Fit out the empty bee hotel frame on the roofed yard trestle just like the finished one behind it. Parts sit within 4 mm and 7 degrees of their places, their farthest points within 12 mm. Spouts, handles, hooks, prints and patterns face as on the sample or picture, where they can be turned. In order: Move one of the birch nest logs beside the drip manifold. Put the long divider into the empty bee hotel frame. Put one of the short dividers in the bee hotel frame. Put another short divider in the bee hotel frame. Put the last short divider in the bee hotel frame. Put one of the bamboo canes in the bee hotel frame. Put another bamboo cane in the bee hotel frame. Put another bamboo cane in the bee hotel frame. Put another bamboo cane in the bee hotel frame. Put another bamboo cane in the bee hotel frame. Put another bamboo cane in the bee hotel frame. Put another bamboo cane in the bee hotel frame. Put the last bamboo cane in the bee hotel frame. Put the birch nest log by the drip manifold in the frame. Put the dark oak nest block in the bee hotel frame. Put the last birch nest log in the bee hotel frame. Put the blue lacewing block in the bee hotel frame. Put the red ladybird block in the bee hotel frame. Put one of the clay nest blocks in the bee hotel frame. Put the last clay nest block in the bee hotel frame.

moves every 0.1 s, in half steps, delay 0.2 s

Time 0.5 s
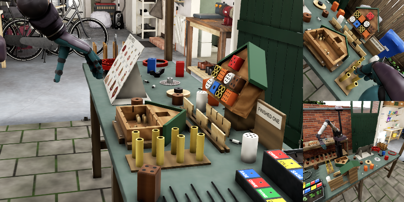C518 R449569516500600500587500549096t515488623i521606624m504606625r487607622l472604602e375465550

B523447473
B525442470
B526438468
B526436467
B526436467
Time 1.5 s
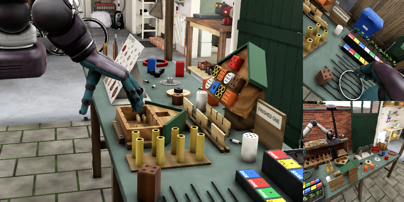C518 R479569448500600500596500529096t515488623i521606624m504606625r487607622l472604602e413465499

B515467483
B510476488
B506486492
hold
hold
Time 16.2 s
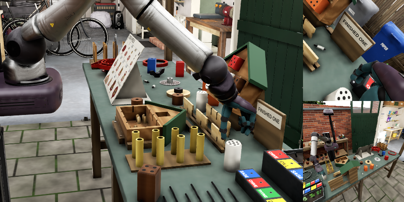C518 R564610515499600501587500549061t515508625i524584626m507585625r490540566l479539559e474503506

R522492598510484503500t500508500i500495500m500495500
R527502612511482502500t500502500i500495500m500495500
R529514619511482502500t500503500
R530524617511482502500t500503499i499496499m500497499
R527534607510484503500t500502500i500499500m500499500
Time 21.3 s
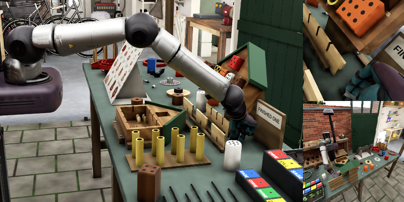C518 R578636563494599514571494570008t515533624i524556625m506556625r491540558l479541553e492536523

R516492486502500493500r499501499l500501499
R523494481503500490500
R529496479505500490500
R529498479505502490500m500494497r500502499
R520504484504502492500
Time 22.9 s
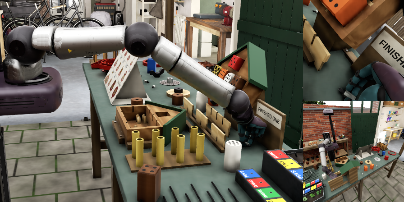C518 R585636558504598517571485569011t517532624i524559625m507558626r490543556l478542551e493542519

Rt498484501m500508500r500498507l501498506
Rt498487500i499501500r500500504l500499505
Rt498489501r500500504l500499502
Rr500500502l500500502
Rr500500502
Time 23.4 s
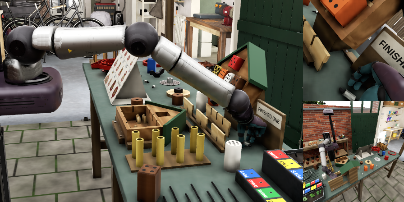C518 R586636558504598517571485569034t515522623i524571625m507571625r490541562l479540556e493542519

hold
R496504499t499493501r500499501l500500501
R497500499t499494501r500499501
R497492499
R496484499t499496501l501500501
R496484499
Rt501507500
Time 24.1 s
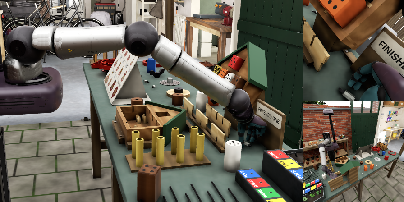C518 R586635558503598517571485569040t514515625i524570625m507571625r490540566l478539559e493542519

Rt501509500
hold
hold
R497486499t500501500i500501500
R497472499503500501500
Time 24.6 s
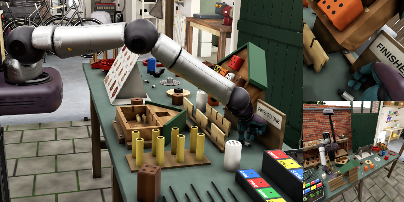C518 R585634558503598517571485569033t515522625i524570625m507571625r490540566l479539560e492540519

R496452499510506509500
R494442502517514519500
R491448503528524532500
R489462504537532540500
R486478503544536546500
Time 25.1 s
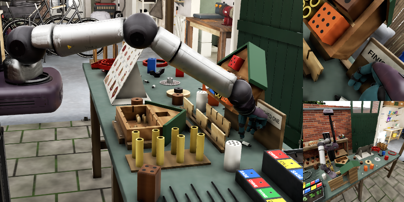C518 R585626558498597524575486564033t515523625i524571625m507571625r490540566l479539560e492536519

R484484502544536548500
R484486502544536548500
R482486504544536548500
R479494514544536546500
R478502521540532541500
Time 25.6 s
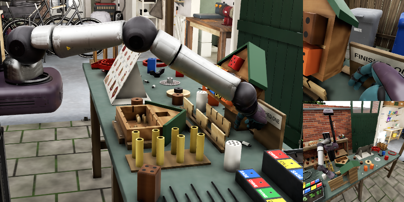C518 R581620560477579557592499539033t515523625i524571625m507571625r490540566l479539560e491538516

R480510528527522529500
R485514529
R490512520
hold
R494500502500500500500
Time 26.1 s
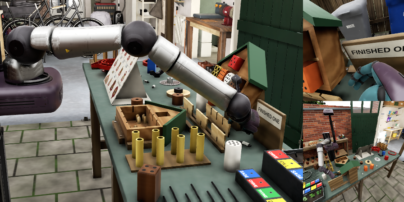C518 R578621566473558577596514523033t515523625i524571625m507571625r490540566l479539560e491541513

hold
hold
R496502508t500507500i500496500m500495500
R495508515
R490518527t500507499i500495500m500495500
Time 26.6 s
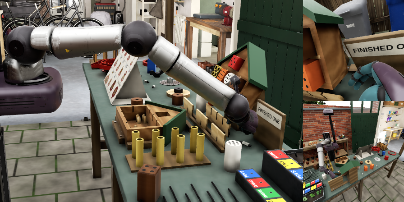C518 R577622567473558577596515523033t515523625i524571625m507571625r490540566l479539560e491541513

R487524534t500506499i500495500m500495500
R482528540i500495500m500495500
R482528540t500503500i500495500m500494500
R487522534t500503500i500495500m500494500
R490516525t500503500i500495500m500494500
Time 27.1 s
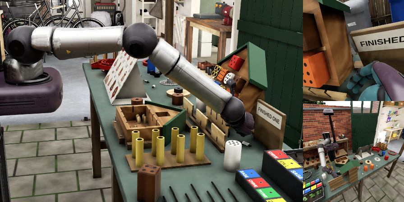C518 R575626573473558577596515523015t515533624i524563625m507562626r490540566l479539560e492542515

R493508515t500503500i500495500m500494500
Rt500503500i500495500m500494500
Rt500499500i500495500m500499499
Ri500495500
Rt500504499i499499499m499496498
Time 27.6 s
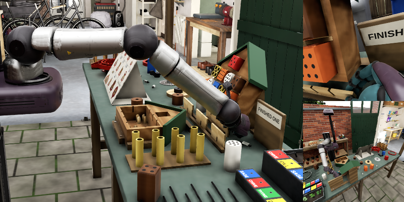C518 R573629577473558577596515523005t515535625i524555626m507555627r490540566l479539560e492544516

Rt501510497i499498498m499493498r500500498l500500498
Rt501516495i499496497m499491497r500500497
Ri499495498l500500497
Rm499491496r500500497
Rr500500497l501500498
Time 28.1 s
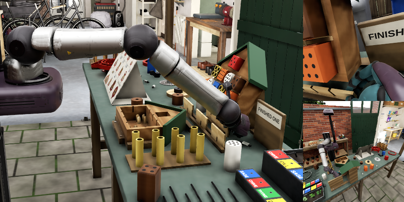C518 R573629578473558577596515523002t515537624i524553624m506555626r490540564l479539558e492544516

R498498494492498496500r500500497l501501498
R500496487480498492500r500500497l501501498e502472516
R502494476463496485500l500500498e498444530
R504492469448494480500r500501497l500500498e496426542
R504492465438494475500
R505494466434494475500l500501498
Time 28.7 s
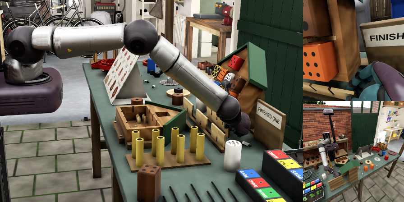C518 R574629576475566570597513523002t515537624i523553625m506555626r490540559l479540554e492539518

R504496465433494473500
R506496464434494475500r499501499
R506496458436496476500
R507498455441498478500
R508498451447498481500r500502499l500501499
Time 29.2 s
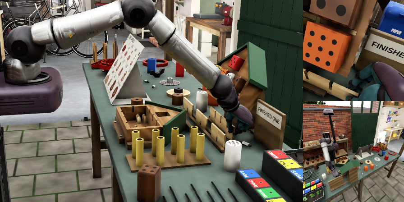C518 R576629567488595530597505523001t516537624i523553625m506554626r490541557l479541552e490522531

R509498448452498483500
R510498445457500487500
R510498445464500489500
R512498445469500492500
R510498445475500494500
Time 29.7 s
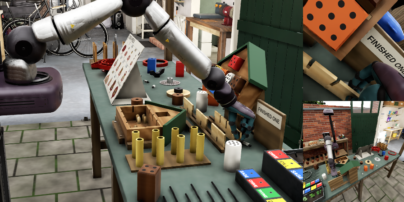C518 R579629554502599490597500523001t516537624i523553625m506553626r490543556l478542551e487517549

R509498454479500495500
R506500464484500497500t499513495
R503500480490500497500
hold
hold
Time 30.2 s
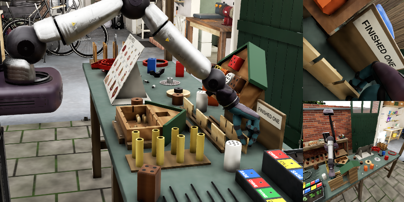C518 R581629543507596472597500523001t515537624i523553625m506553626r490543556l478542551e486520557

hold
Rt500510497i499496498m500494497
Rt500503499i500499499m500498499
R497496499t500499500i500501500m500501500
R497494499t500497500i500503500m500503500
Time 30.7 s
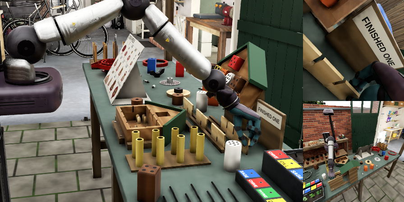C518 R582629542507595470597500523002t515537624i523554625m506553626r490543556l478542551e486521558

R496494508507500502500t500495500i500505501m500505500
R492498520514500504500t500493500i500508500m500510499r500498504l500498504
R488502538528500507500t500497500m500507499r500499503l500499503
R483506555537500508500i500504500r500498507l501498506
R482506564539500509500r500499504l500499503
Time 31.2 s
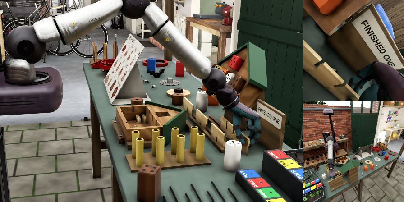C518 R581629544506597475597500523016t515530624i524560625m506561625r490542558l478541553e486519556

R483506567534500507500r500500504l500500503
R483508567523500505500r500500502l500500502
R484512563514500504500r500500502
R485514554r500500502
R489512540r500500502l501500501
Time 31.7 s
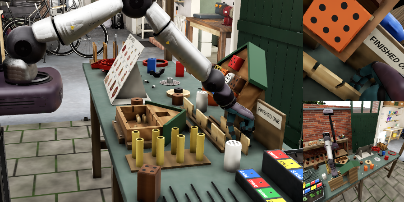C518 R578631559500600498597500523018t515531624i524563625m506563625r490541564l478540558e488518545

R493506524r500499501
R494502508r500499501
hold
Rl500499501
R497502499
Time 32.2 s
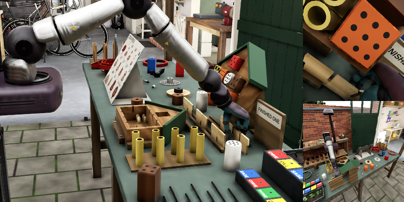C518 R576633566500600500597500523018t515531624i524563625m506563625r490540565l479540559e487519549

Rt500504500i500496500m500496500
hold
Ri500496500m500495500
Rt500503500i500496500m500495500
Rt500503500i500496500m500495500
Rt500503500i500495500m500495500
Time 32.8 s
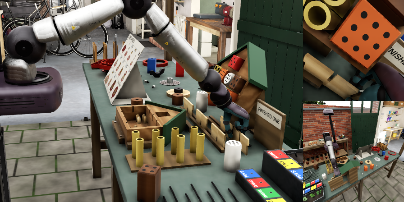C518 R576633566500600500597500523010t515534624i524559625m506559625r490540565l479539560e487519549

Rt500499500i500495500m500495500
Rt500498500i500495500m500496500
Rt501506498i499498499m500498498
Rt502517495i498494497m499494496r500500498l500501498
Rt503526490i497490495m499490494r500500497l501500497
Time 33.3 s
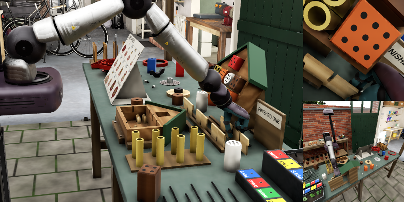C518 R576633566500600500597500523004t515534624i524553626m506553626r490540565l479539560e487519549

Rt503526489i497488494m499489493r500500497l501500497
Rm499488493r500500497l501501497
Rr500500497l501500497
Rm498488494r500500497l500500498
Rr500500497l500500498
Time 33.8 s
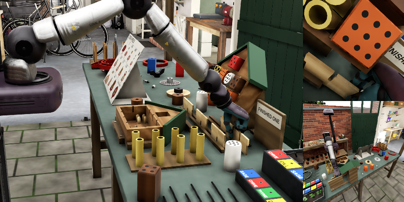C518 R576633566500600500597500523000t515538624i522553625m507553624r490540561l479540556e487519549

hold
Rt503524490r500501498l500501498
Rl501498501
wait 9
R499488498
R497476499
R496460499
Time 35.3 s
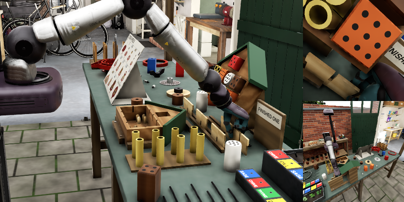C518 R576633566500600500597500523000t514538624i522553625m503553624r491541558l479538554e487519549

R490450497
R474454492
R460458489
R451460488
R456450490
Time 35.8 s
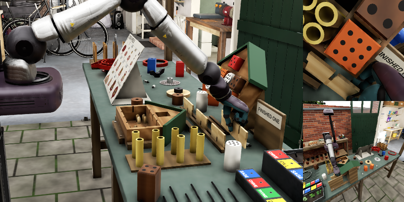C518 R574625566500600500597500523000t514538624i522553625m503552624r491541558l479538554e485513549

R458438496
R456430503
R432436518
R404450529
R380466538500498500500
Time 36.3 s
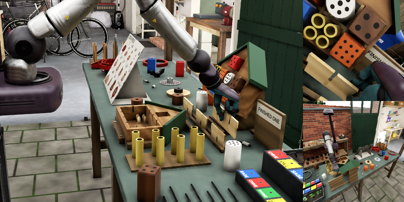C518 R565614564500600500597500523000t515539624i522553625m503552624r491541558l479538554e477499547

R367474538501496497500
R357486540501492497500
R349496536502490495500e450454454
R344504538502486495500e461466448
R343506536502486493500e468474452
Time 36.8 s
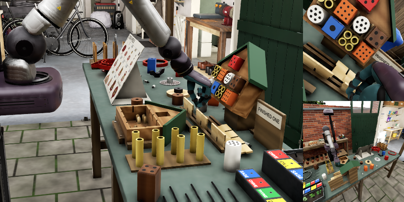C518 R540606572501600501597498525000t515545622i522551624m504547622r491541558l479538554e463484546

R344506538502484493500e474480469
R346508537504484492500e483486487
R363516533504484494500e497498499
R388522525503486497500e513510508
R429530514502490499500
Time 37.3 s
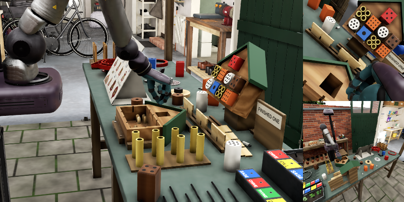C518 R506608581507600502593493535000t515545622i522551624m504547622r491541558l479538554e456478538

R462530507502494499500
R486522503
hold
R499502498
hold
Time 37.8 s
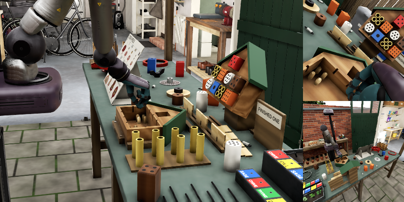C518 R491613585509600505590490542000t515545622i522551624m504547622r491541558l479538554e461482539

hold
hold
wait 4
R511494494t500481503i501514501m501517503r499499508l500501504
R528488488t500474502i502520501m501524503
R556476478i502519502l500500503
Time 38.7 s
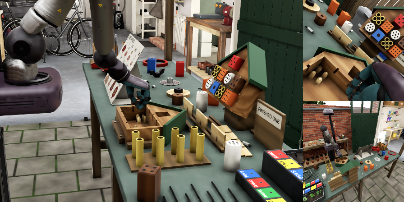C518 R491614585509600505590490542000t515545622i522552624m504547622r491541558l479538554e461482539

R582468469i501513501m502515501r500500502l500500501
R609462460500502500500t500496500r500501501l500501501
R629464450501504502500l500501501
R639472443502508506500m501501500
R641484438503510508500
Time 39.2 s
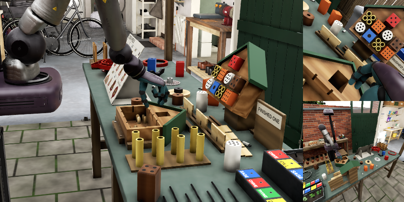C518 R507608579508600505591490541040t515520624i524574625m506574625r490540566l479539559e458480533

R642494433505514509500
R642498433505516509500
R642502433505518509500
R639504438505516509500
R631512450505514507500
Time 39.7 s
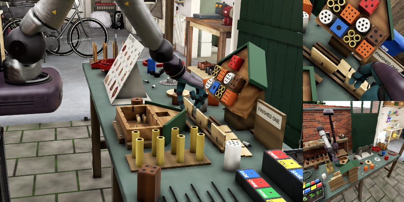C518 R539606566502600507595496532040t515520624i524574625m507575625r490540566l479539559e464484526

R623522463502510506500
R607532484501508504500
R590538496
R565534505
R542526506
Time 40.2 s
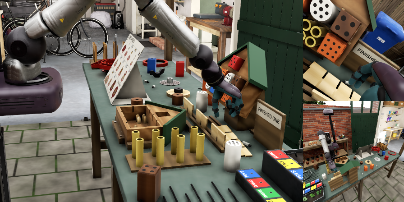C518 R566610557497599510597501524040t515520624i524574625m507575625r490540566l479539559e476498528

R523514505
hold
R500500500
hold
hold
